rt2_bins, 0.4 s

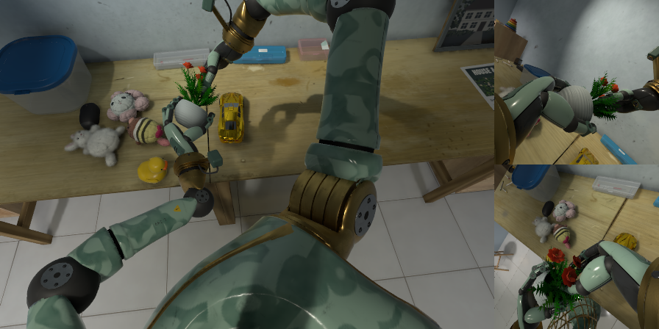R 412 -292 993, -12 88 -45, 63 -28 -72, 22, tips 13 13 104, 18 51 106, 3 44 105. L 396 -252 982, 31 -94 -11, -94 -29 -20, 61, tips 13 -2 104, 18 -75 105, 4 -77 105. Camera 96 -55 1398, 28 -35 -89, -78 -63 0

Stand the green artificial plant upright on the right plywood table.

0 128 128 128 128 128 128 233 128 128 128 128 128 128 128 128 128 128 128 128 128 128 128 78 128 127 128 128 131 128 128 132 128
